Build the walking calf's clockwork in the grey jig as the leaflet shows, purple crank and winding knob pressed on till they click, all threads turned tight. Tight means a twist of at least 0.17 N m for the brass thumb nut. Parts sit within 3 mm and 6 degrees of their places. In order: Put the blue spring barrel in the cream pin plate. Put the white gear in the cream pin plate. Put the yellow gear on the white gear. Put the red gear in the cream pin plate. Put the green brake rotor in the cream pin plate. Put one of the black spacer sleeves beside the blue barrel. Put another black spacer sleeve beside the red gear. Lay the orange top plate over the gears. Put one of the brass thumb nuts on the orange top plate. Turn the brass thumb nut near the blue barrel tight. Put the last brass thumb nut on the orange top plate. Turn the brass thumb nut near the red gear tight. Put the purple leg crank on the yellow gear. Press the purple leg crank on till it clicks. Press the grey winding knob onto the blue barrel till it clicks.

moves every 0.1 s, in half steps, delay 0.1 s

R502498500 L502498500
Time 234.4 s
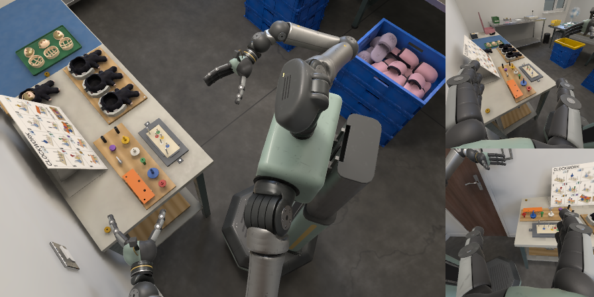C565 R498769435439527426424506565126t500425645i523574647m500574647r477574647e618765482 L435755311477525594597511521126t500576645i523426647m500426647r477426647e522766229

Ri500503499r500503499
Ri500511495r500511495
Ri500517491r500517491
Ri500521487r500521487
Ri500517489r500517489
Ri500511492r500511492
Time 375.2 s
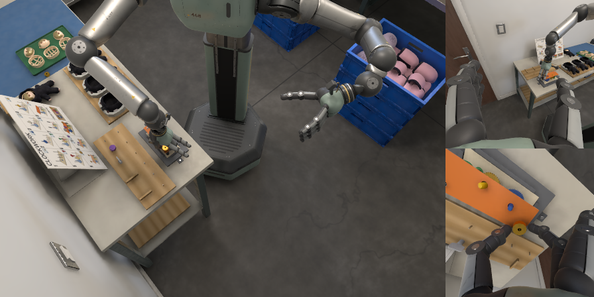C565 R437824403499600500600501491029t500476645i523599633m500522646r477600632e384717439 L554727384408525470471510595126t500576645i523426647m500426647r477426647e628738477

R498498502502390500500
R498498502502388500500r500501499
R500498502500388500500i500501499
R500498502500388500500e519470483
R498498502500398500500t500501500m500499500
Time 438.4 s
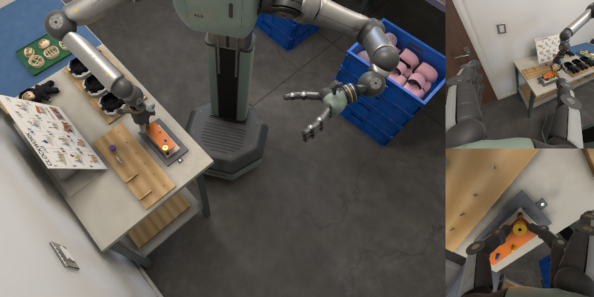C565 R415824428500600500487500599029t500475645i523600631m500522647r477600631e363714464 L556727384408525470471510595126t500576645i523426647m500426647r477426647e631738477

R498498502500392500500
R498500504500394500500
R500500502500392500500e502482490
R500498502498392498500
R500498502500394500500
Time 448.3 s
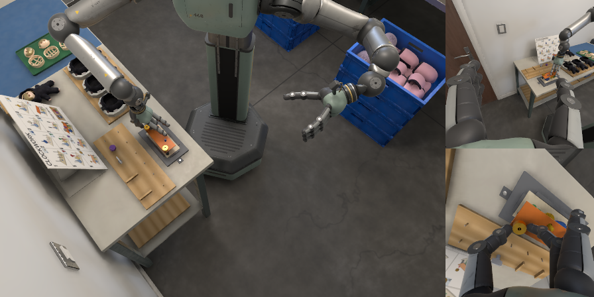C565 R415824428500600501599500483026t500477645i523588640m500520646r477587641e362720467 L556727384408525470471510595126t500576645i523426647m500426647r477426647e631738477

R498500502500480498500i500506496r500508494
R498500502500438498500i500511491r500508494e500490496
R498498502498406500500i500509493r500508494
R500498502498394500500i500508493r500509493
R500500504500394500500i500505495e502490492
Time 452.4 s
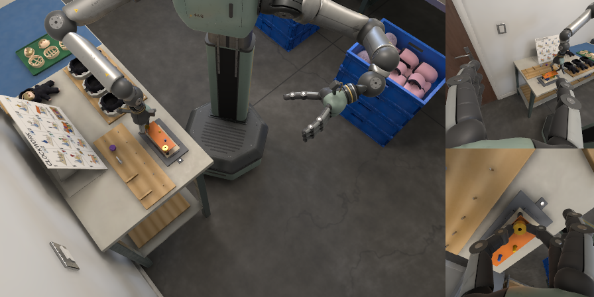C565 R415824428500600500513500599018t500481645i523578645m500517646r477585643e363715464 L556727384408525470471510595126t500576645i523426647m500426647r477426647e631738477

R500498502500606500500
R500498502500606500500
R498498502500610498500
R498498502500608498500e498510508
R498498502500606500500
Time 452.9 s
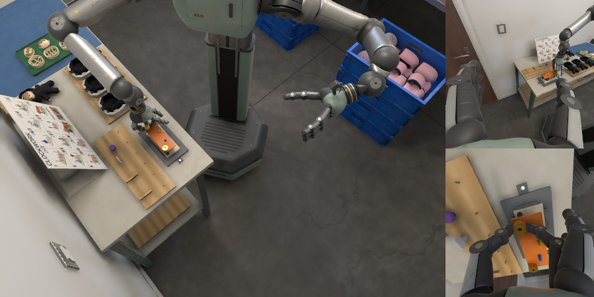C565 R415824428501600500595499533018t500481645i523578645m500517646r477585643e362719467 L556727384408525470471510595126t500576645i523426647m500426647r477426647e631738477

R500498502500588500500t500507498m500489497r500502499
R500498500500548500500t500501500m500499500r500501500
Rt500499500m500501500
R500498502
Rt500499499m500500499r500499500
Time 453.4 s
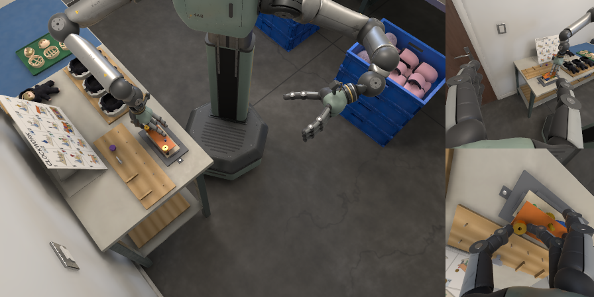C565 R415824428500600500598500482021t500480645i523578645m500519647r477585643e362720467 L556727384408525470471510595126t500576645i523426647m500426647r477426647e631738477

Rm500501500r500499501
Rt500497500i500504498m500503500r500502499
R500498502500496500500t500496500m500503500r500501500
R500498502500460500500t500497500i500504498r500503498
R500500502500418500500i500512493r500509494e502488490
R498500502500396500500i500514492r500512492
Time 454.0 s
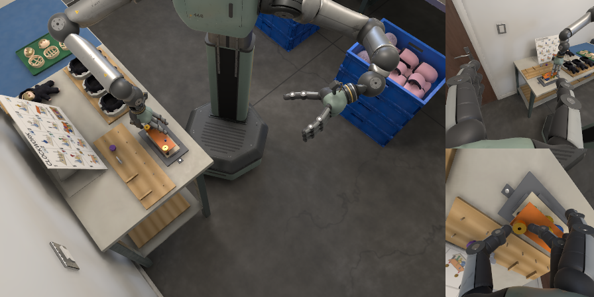C565 R415824428500600500600500504028t500476645i523582643m500522646r477586642e362720467 L556727384408525470471510595126t500576645i523426647m500426647r477426647e631738477

R498498502498394500500i500513491r500511492
R498498504498392500500i500511492r500509493
R498500504500394500500i500508494r500506494e504482488
R500500502500394500500i500506495r500504496
R500498500498392500500r500504497
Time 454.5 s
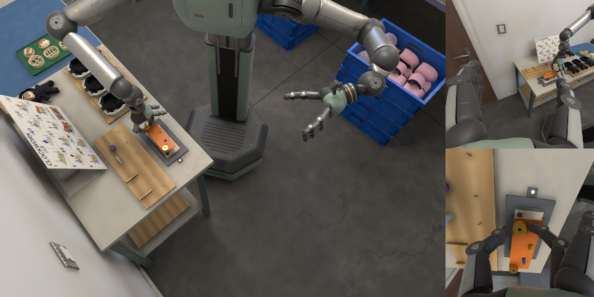C565 R415824428500600500542499591029t500476645i523601631m500522646r477599633e363715464 L556727385408525470471511595126t500576645i523426647m500426647r477426647e631738477

R500500504500392500500i500502498r500502498
R498498504500392500500i500503497r500504496
R498498502498394500500r500502498
R498500502498394500500e504484490
R500500502500392500500
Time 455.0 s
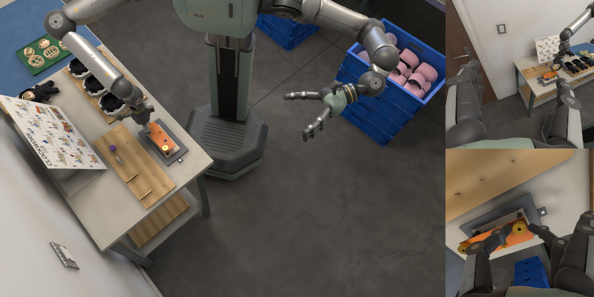C565 R415824428501600500454500589029t500476645i523600631m500522646r477602629e363714464 L556727384408525470471510595126t500576645i523426647m500426647r477426647e631738477

R500498502500394500500
R500498502500394500500
R498500504500392500500e506482488
R498498502498392500500
R500498502498394500500
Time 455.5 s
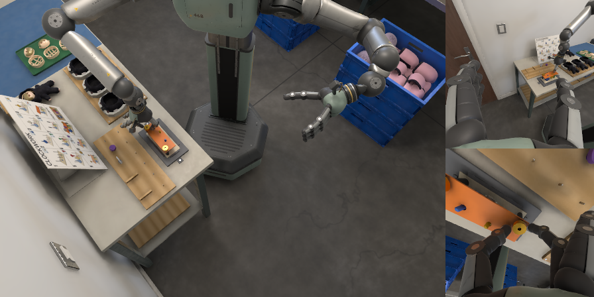C565 R415824428500600501400500508029t500476645i523600631m500522646r477603629e364709461 L556727384408525470471510595126t500576645i523426647m500426647r477426647e631738477

R500500504500394500500
R500500504500396500500t500501500i500502498m500499500
R498498502500432500500t500504500m500496500
R498498502500474500500
Rt500504500i500503497m500496500
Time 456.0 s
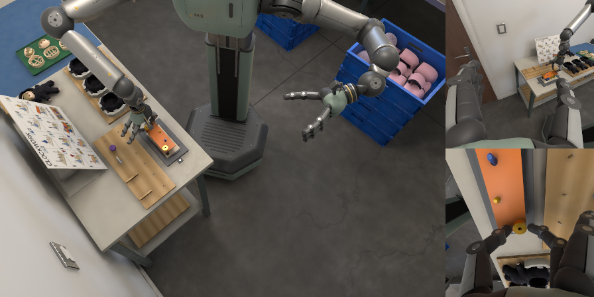C565 R415824428500600500425500434024t500478645i523599632m500520646r477603629e365706459 L556727384408525470471510595126t500576645i523426647m500426647r477426647e631738477

R500500502500502498500t500504500m500495500
Rt500501500m500498500
R500498502500506500500t500505499i500502498m500491497r500497503
R500498502500540500500t500509496i500499501m500484493r500494505e504500496
R500500502500582500500t500512496i500495504m500481492r500494505
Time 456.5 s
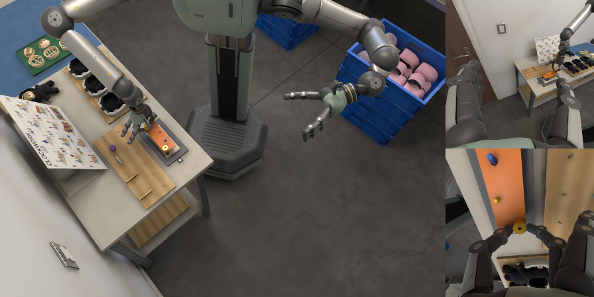C565 R415824428501600501417501444019t500480645i523598633m500517646r477601631e365706459 L556727384408525470471510595126t500576645i523426647m500426647r477426647e631738477

R500498502500602500500t500513495i500494505m500481492r500494505
R498498502500606500500t500512496i500494505m500482493r500494505
R498498502500606500500i500495504r500494505
R498498502500608500500r500493505e498512506
R500498500500606500500
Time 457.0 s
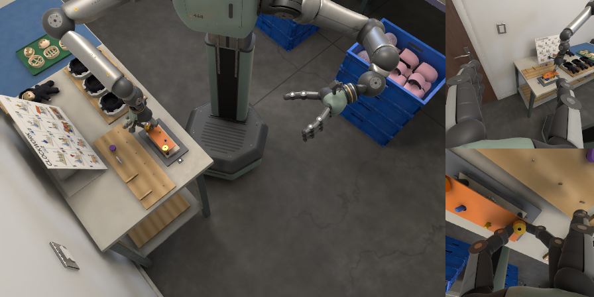C565 R415824428501600500408500539018t500481644i523590639m500517646r477592638e364710461 L556727384408525470471510595126t500576645i523426647m500426647r477426647e631738477

R500498500500606500500
R500498502500608500500i500499500r500498501
R498498502500606500500
R498498502500606500500r500497501e498506504
R498498502500606500500i500503498r500497502
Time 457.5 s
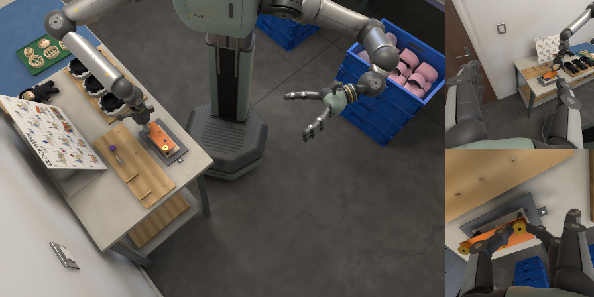C565 R415824428501600500482500598018t500481644i523584643m500517646r477587641e363714464 L556727384408525470471510595126t500576645i523426647m500426647r477426647e631738477

R500498500500610500500r500496502
R500498502500608500500r500495502
R500498502500606500500r500498501
R500498502500608500500r500497501e500512504
R498498502500606500500r500496502
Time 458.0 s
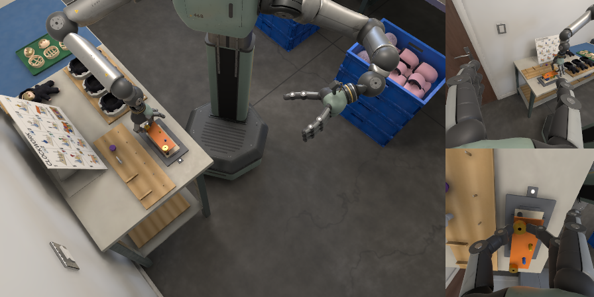C565 R415824428500600500574500567018t500481644i523585642m500517646r477582643e362718466 L556727384408525470471510595126t500576645i523426647m500426647r477426647e631738477

R498498502500606500500
R498498502500606500500e500506502
R500498502500604500500t500509497i500503498m500485495
R500498500500568500500t500504499i500501499m500494498r500501500
R500498502500526498500t500499500i500501500m500501500r500501499
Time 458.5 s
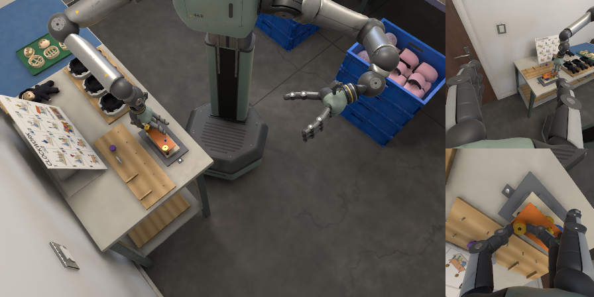C565 R415824427500600500599500485019t500481645i523585643m500517646r477578645e362720467 L556727384408525470471510595126t500576645i523426647m500426647r477426647e631738477

hold
R500498502500500500500t500499500i500502499
R500500502t500499500m500500499
Rt500497500i500502499m500503500r500504499
Rt500497500m500504500
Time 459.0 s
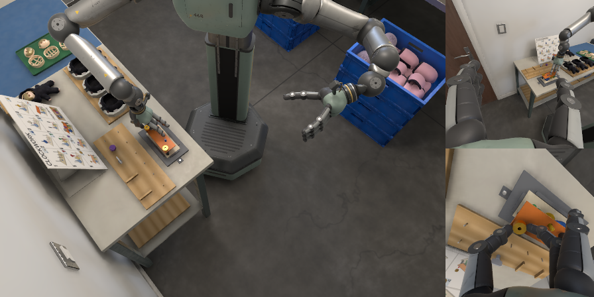C565 R415824428500600500598500483022t500479645i523586642m500519646r477579644e362720467 L556727384408525470471510595126t500576645i523426647m500426647r477426647e631738477

Rm500503500r500502499
R498498502500482500500i500508495r500509494
R498498502500442500500i500510493r500511493
R500498502498412500500i500507495r500513491
R500498502498402500500i500510492r500512492e502486492
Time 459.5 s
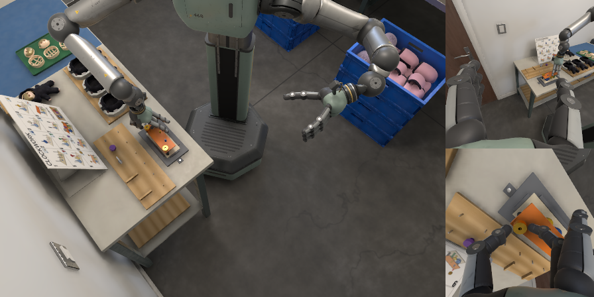C565 R415824428500600500598500520028t500476645i523594637m500522646r477592637e362719467 L556727384408525470471510595126t500576645i523426647m500426647r477426647e631738477

R498498502500400500500i500508493r500510493
R498498502500400500500i500505495
R500500502500402500500t500499500i500504496r500503497
R500500502500400500500e502486490
R500498502500402500500r500503497
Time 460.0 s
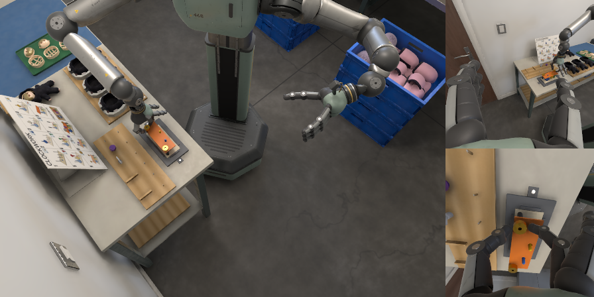C565 R415824428500600500551499586029t500476645i523601630m500522646r477600631e363717465 L556727384408525470471510595126t500576645i523426647m500426647r477426647e631738477

R500496502498400500500
R500498502498400500500
R498498502500402500500e502486492
R500500504500420500500t500503500m500498500r500502498
R500498502500456500500t500505500m500496500
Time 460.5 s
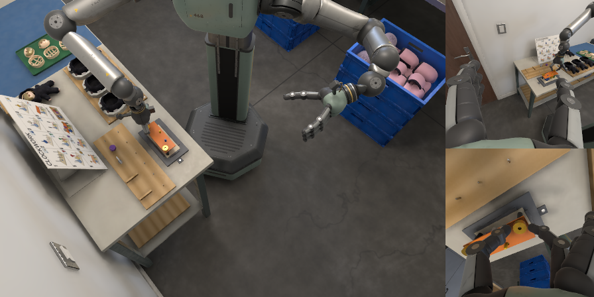C565 R415823428500600500463500593029t500475645i523602629m500522646r477600631e363714463 L556727384408525470471510595126t500576645i523426647m500426647r477426647e631738477

Rt500505500
Rt500505500m500496500r500503497
R498500502t500505500m500496500
Rt500502499m500497499r500503497
R498500502500520500500t500506497i500497503m500490496r500501499
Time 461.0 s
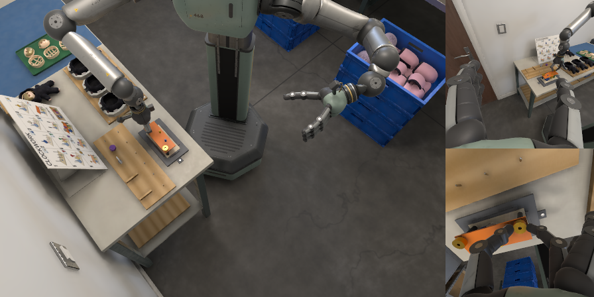C565 R416823428500600501452500588020t500481645i523602629m500519647r477599632e363713463 L556727384408525470471510595126t500576645i523426647m500426647r477426647e631738477

R498500502500558500500t500511495i500495504m500483493r500498502
R498500502500588500500t500512496i500494505m500482493r500495504e498506504
R498498502500598500500t500512496i500494505m500482493r500494504
R498498502500598500500i500494505r500494504
R498500502500600500500i500493505r500494504
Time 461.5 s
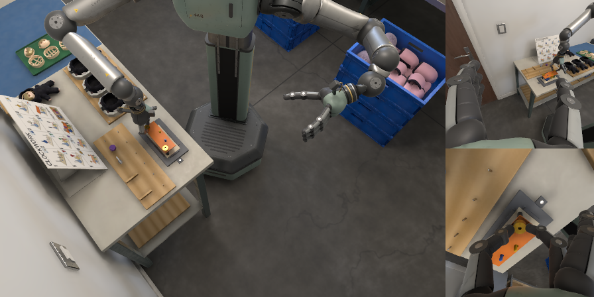C565 R415824428500600501525499597018t500482644i523595635m500517646r477592638e363715464 L556727384408525470471510595126t500576645i523426647m500426647r477426647e631738477

R500500500500598500500i500493504r500493504
R500498502500600500500i500493504r500493504e500508502
R500498502500600500500i500493504r500494503
R500500502500600500500i500493504r500494503
R498500502500600500500i500493504r500495502
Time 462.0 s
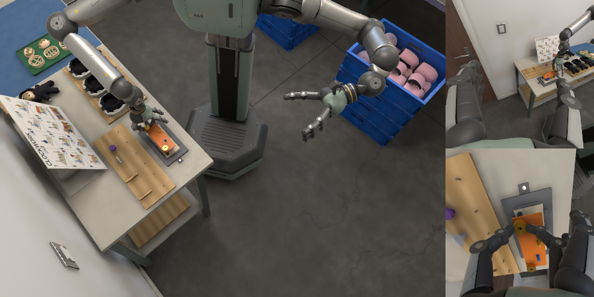C565 R415824428500600500589500546018t500482644i523586641m500517646r477584642e362718466 L556727384408525470471510595126t500576645i523426647m500426647r477426647e631738477

R498498502500600500500i500493503r500495502
R498500502500582500500t500506498i500498501m500490497r500499501e500504502
R498500502500544500500t500501500i500503498m500499500r500503499
Rt500499500i500505498m500501500
Rt500499500i500504498
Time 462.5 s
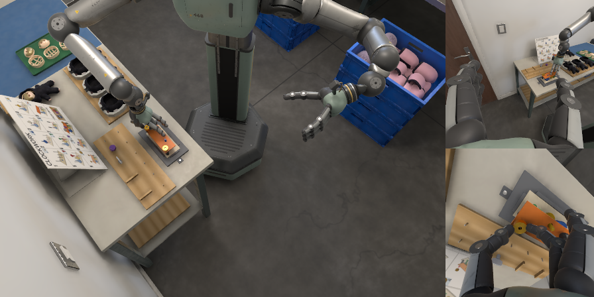C565 R415824428500600500598500482021t500481645i523582643m500519646r477582644e362720467 L556727384408525470471510595126t500576645i523426647m500426647r477426647e631738477

R500500502t500499500
Rt500499500m500500499
Rt500497500m500502500
hold
R500498502500494500500m500502500
R500498502500458500500t500498500i500509495r500510494
R500498502500420500500i500512492m500501500r500513492
R500500502498402500500i500513491r500513491
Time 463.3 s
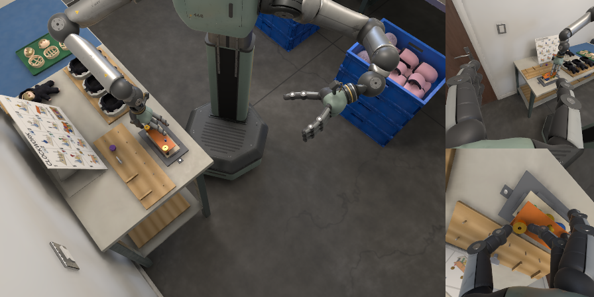C565 R415824428500600501600500495027t500477645i523586641m500521646r477584642e362720466 L556727384408525470471510595126t500576645i523426647m500426647r477426647e631738477

R500500502498400498500t500499500i500510492r500512491e500484494
R500498502500400500500i500507494m500501501
R500498502500398500500i500505496r500506495
R500498502500398500500
R498498502500408500500t500502500m500498500
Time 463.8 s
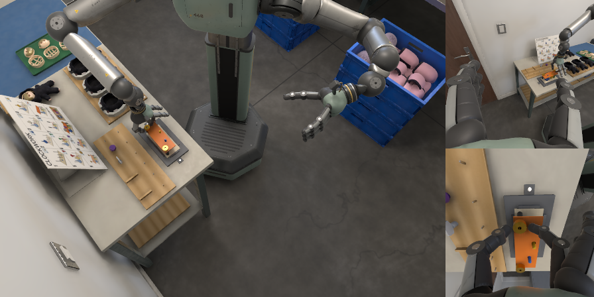C565 R416824428501600500555499584029t500476645i523602630m500523647r477601630e363716465 L556727384408525470471510595126t500576645i523426647m500426647r477426647e631738477

R500500502500442500500t500505500m500495500r500501499
R500500502498478500500m500494500
Rt500505500m500495500
R498498504500502500500t500501500m500498499
Rt500509497i500497502m500485494r500498502
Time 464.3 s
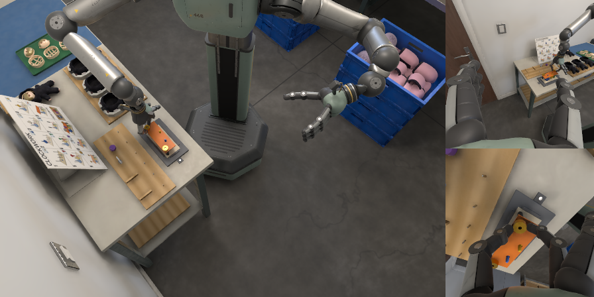C565 R416824428500600500522500597021t500480645i523603629m500519647r477602629e363716464 L556727384408525470471510595126t500576645i523426647m500426647r477426647e631738477

R500500502500500500500t500518492i500494505m500472486r500494505
Rt500525488i500494505m500464480
Ri500494505m500466481r500494505
Ri500494505m500465481r500494505
R498498502500508500500i500493505r500493505
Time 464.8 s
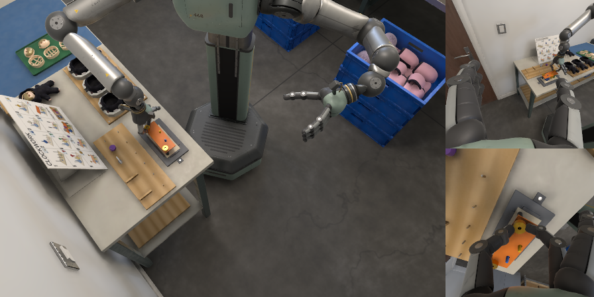C565 R416824428500600500522500597017t500482644i523596635m500517646r477596634e363716464 L556727384408525470471510595126t500576645i523426647m500426647r477426647e631738477

R498498502500546500500i500493504r500493505
R498498502500580500500i500493504r500493504e500506502
R498498502500560500500i500493504r500493504
Ri500493504r500494504
R498498502500504500500i500493504r500494503
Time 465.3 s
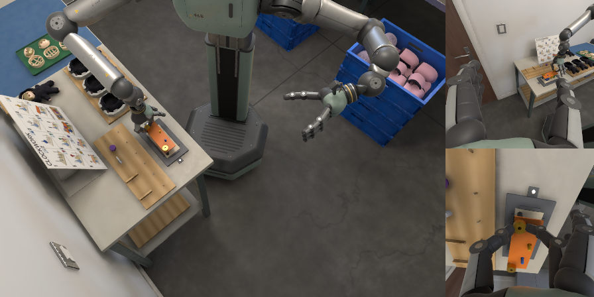C565 R416824428500600500558500581017t500482644i523586641m500517646r477587641e363717465 L556727384408525470471510595126t500576645i523426647m500426647r477426647e631738477

Ri500494503
hold
Ri500497501r500497501
hold
hold
R500498502500546500500
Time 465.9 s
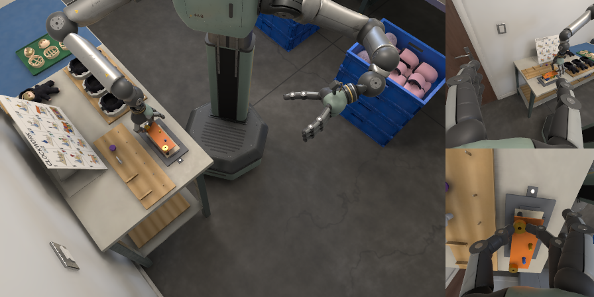C565 R416824428500600501559499580017t500482644i523577645m500517646r477579645e363717465 L556727384408525470471510595126t500576645i523426647m500426647r477426647e631738477

R500498502500584500500
R498500502500564500500
R498500502498524500500
R500498502
R500498502500502500500
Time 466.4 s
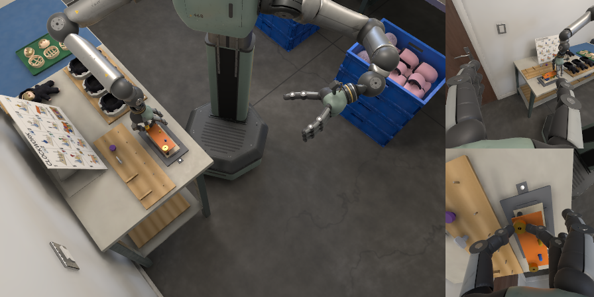C565 R416824428500600500587500550017t500482644i523577645m500517646r477579645e362719466 L556727384408525470471510595126t500576645i523426647m500426647r477426647e631738477

hold
hold
hold
R498500502500546500500e498502502
R498500502500584500500
R496500502500564500500
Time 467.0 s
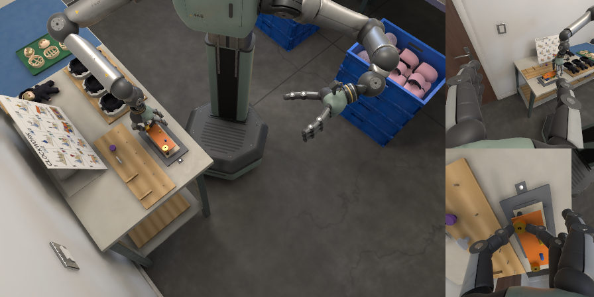C565 R416824427500600500595500530016t500483644i523577645m500516646r477579645e363719466 L556727384408525470471510595126t500576645i523426647m500426647r477426647e631738477

Rt500523489m500468483r500499501
R498502510500506500500
hold
hold
hold
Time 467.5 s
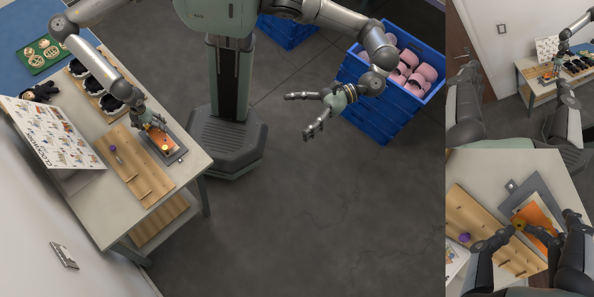C565 R416824426500600499599500511014t500483644i523577645m500514645r477578646e362720466 L556727384408525470471510595126t500576645i523426647m500426647r477426647e631738477

hold
Rt500512495m500483493
R498502512502498500500t500501500m500499500
Rt500499500m500501500
R498502510
Rt500500499
Rt500500499m500499499
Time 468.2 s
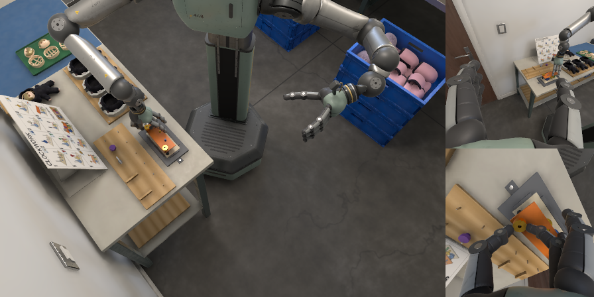C565 R415824427500600500599500511020t500480644i523577645m500518646r477578646e362720466 L556727384408525470471510595126t500576645i523426647m500426647r477426647e631738477

Rt500496499i500502499m500503499r500502499
Rt500493500i500512494m500506500r500513493
Rt500492500i500517491m500507500r500514492
R500498502500480498500t500498501i500516490m500503501r500514492
R500498502500446498500t500501501i500512491m500500501r500512492e500490496
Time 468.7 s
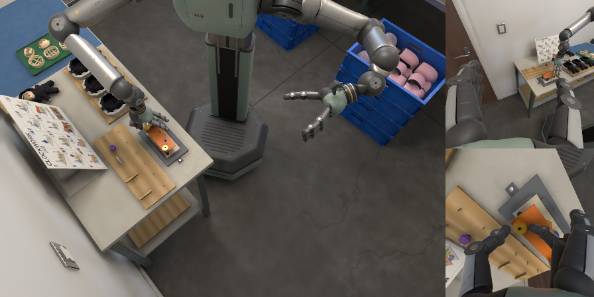C565 R415824428501600501599499517033t500474644i523592637m500524646r477591638e362720467 L556727384408525470471510595126t500576645i523426647m500426647r477426647e631738477

R500498502498420500500i500509493r500510492
R500496502498412500500i500507495
R500498502500432500500t500502500i500504496m500497500r500505495
R500498502500466500500t500505500m500494500
hold
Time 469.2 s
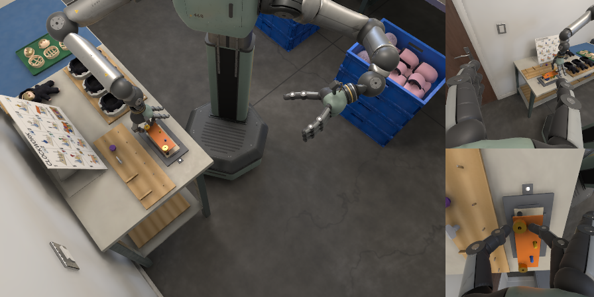C565 R416824428501600500572499569028t500476645i523601631m500522647r477597634e362718466 L556727384408525470471510595126t500576645i523426647m500426647r477426647e631738477

Rt500505500m500494500
Rt500505500
Rt500505499i500504497m500492497r500504496
Rt500514495i500501499m500478490r500502499
Rt500522489i500498502m500466481r500499501
Rt500524488i500494505m500465479r500496503
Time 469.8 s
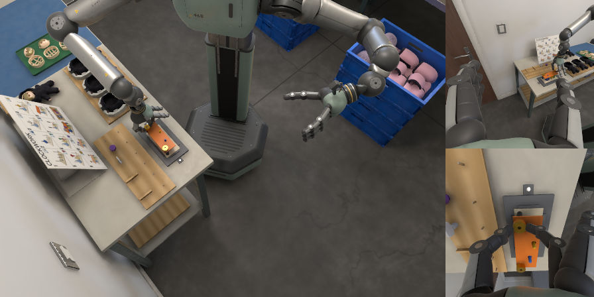C565 R416824428501600500571499570019t500480645i523600632m500517647r477598633e362718466 L556727384408525470471510595126t500576645i523426647m500426647r477426647e631738477

Rt500525488i500494505m500464479r500493505
R498498502500524500500t500524489i500494505r500493505
R498498502500568500500i500494504r500493504e500500500
R498498502500572500500r500493504
R500498500500540500500i500497502r500493504
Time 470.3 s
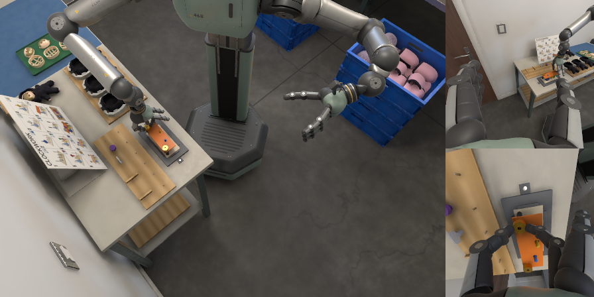C565 R416824428501600501589499545017t500482644i523590639m500516646r477589639e362718466 L556727384408525470471510595126t500576645i523426647m500426647r477426647e631738477

R500500502500512500500i500496503r500493504
Ri500495503m500464480r500493503
Ri500498501
Ri500501499r500496502
Ri500499500
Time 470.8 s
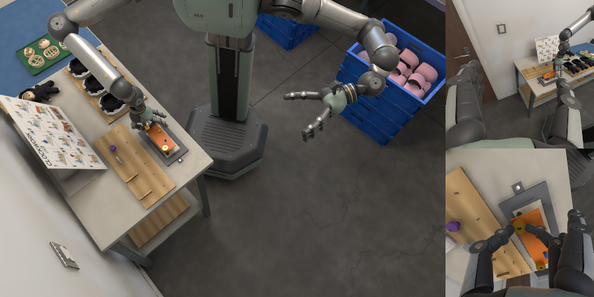C565 R416824428501600501593499537017t500482644i523586642m500516646r477579644e362718466 L556727384408525470471510595126t500576645i523426647m500426647r477426647e631738477

hold
Ri500496502
Ri500496502
hold
R498500502500520500500i500496502
R498500500500550500500
R498500502500552500500
R498500502500530500500
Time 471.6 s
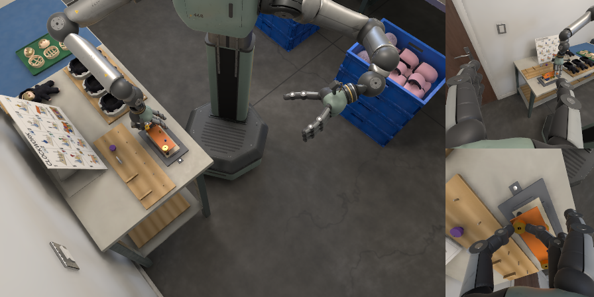C565 R416824428501600501599499516017t500482644i523580645m500516646r477578645e362719467 L556727384408525470471510595126t500576645i523426647m500426647r477426647e631738477

hold
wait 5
Rt500512495m500480492
Rt500499500m500499500
Rm500501500
hold
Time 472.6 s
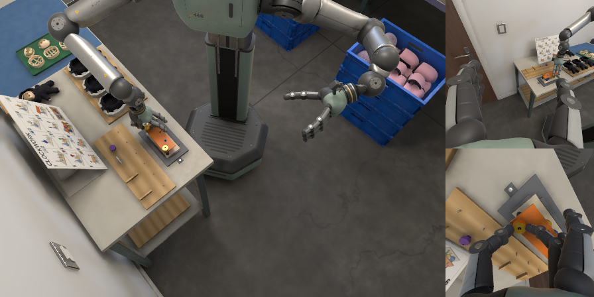C565 R416824428501600501600499509020t500480645i523579645m500518647r477578645e362719467 L556727384408525470471510595126t500576645i523426647m500426647r477426647e631738477

Rt500499500
Rm500500499
Rt500495500i500502499m500504500r500502499
Rt500493500i500512493m500506500r500513493
Rt500494500i500516490m500506500r500518489
Rt500497500i500516489m500503500r500518488
